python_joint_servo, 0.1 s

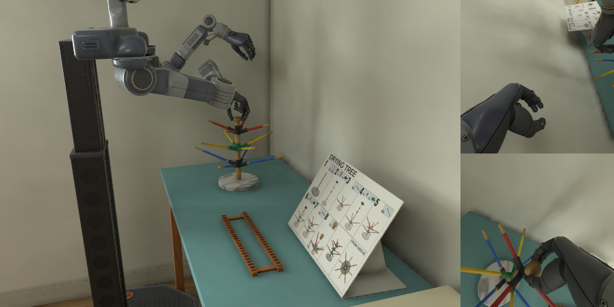R joints -24 75 -75 66 33 -99 90, 465 190 306, 0 0 -100, 99 -14 0, 28, tips 15 24 124, 24 67 125, 6 66 125, -10 43 56, -22 42 51. L joints 65 78 -39 80 86 -81 -61, 564 411 533, 56 16 -81, -53 82 -20, 18, tips 15 -30 124, 24 -64 126, 6 -64 125, -10 -40 66, -21 -39 60. Torso joints 689. Base. Camera 158 -1484 718, 15 94 -32, 99 -17 -3
right.servo_j([-0.421, 1.317, -1.307, 1.156, 0.574, -1.729, 1.564])
right.gripper.move(0.028)
right.move_thumb(0.015, 0.024, 0.124)
right.move_index(0.024, 0.067, 0.125)
right.move_middle(0.006, 0.066, 0.125)
right.move_ring(-0.010, 0.043, 0.056)
right.move_little(-0.022, 0.042, 0.051)
left.servo_j([1.143, 1.359, -0.686, 1.390, 1.498, -1.419, -1.056])
left.gripper.move(0.018)
left.move_thumb(0.015, -0.030, 0.124)
left.move_index(0.024, -0.064, 0.126)
left.move_middle(0.006, -0.064, 0.125)
left.move_ring(-0.010, -0.040, 0.066)
left.move_little(-0.021, -0.039, 0.060)
torso.move(0.689)
base.move(0.000, 0.000, 0.000)

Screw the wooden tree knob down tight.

right.servo_j([-0.259, 1.286, -1.324, 1.326, 0.626, -1.505, 1.216])
right.gripper.move(0.034)
right.move_thumb(0.014, 0.021, 0.124)
right.move_index(0.024, 0.071, 0.125)
right.move_middle(0.006, 0.071, 0.125)
left.servo_j([1.142, 1.360, -0.686, 1.389, 1.498, -1.419, -1.056])
left.gripper.move(0.019)
left.move_index(0.024, -0.065, 0.126)
left.move_ring(-0.010, -0.040, 0.065)
